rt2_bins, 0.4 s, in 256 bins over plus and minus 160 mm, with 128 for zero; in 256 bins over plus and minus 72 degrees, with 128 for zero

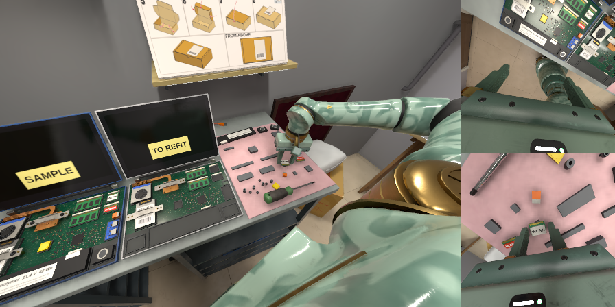R 346 -452 26, 0 0 -100, 61 79 0, 39. L 401 284 272, 0 0 -100, 0 -100 0, 110. Base. Head -36 46. Camera 150 -47 477, 56 -41 -72, -59 -81 0

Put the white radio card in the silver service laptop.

0 128 127 128 128 128 128 224 128 128 128 128 128 128 0 128 128 128 128 128
